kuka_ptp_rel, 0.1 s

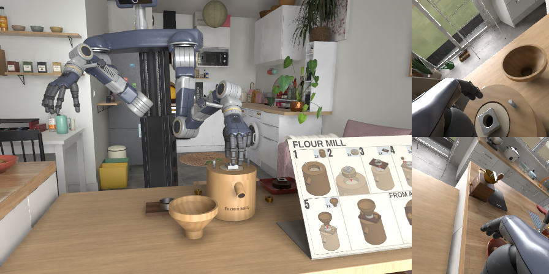R joints -70 53 62 124 -47 -95 -29, 442 -155 326, 5 0 -100, 100 1 5, 96, tips 15 -12 123, 21 106 124, 4 106 125, -13 107 122, -28 104 102. L joints 20 19 28 99 8 -84 -24, 437 421 183, 0 -2 -100, -93 -38 1, 82, tips 15 0 124, 24 -94 125, 6 -101 125, -10 -40 65, -22 -40 59. Torso joints 675. Base. Camera 1319 508 401, -97 -19 -17, -19 98 0

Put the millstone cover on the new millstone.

L: PTP_REL {A1 -1.37, A2 -0.54, A3 -0.62, A4 1.55, A5 -0.64, A6 -0.61, A7 1.94}
L: GRIP(79.3)
L: SET_little({little_x -0.8, little_y 1.1, little_z 0.4})
